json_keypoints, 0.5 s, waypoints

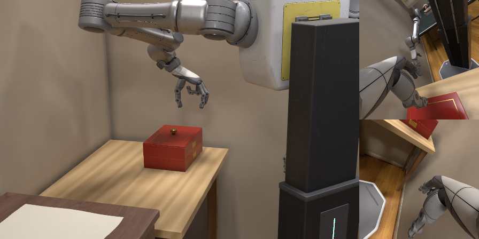R 224 -246 766, -12 -6 -99, 93 35 -13, 104, tips 9 -10 133, 25 112 135, 7 113 135, -11 113 131. L 433 123 1043, 0 0 -100, 53 85 0, 63, tips 12 -11 134, 26 -90 136, 7 -91 135, -11 -43 71. Base. Camera -1106 1040 1519, 83 -47 -29, -50 -87 -2
{"right": {"points": [238.5, -238.9, 884.8, 166.5, -267.3, 774.2, 281.2, -224.0, 757.6], "thumb": [8.8, -10.0, 133.1], "index": [24.9, 112.3, 134.9], "middle": [6.5, 112.7, 135.3], "ring": [-11.4, 113.2, 131.3]}, "left": {"points": [433.7, 122.6, 1162.7, 455.7, 157.9, 1042.7, 411.3, 87.4, 1042.8], "thumb": [12.1, -11.0, 134.0], "index": [25.6, -90.4, 135.7], "middle": [7.1, -90.6, 135.4], "ring": [-10.8, -43.3, 71.4]}, "base": [0.0, 0.0, 0.000]}

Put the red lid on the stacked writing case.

{"right": {"points": [238.9, -238.6, 884.8, 166.9, -267.1, 774.2, 281.6, -223.7, 757.6], "thumb": [8.8, -9.9, 133.1], "index": [24.9, 112.2, 134.9], "middle": [6.5, 112.7, 135.4], "ring": [-11.4, 113.0, 131.4]}, "left": {"points": [430.4, 121.4, 1162.8, 452.3, 156.7, 1042.8, 407.7, 86.4, 1042.9], "thumb": [12.5, -10.8, 134.0], "index": [25.5, -90.1, 135.7], "middle": [7.0, -90.1, 135.5], "ring": [-10.8, -43.5, 71.4]}, "base": [0.0, 0.1, 0.000]}
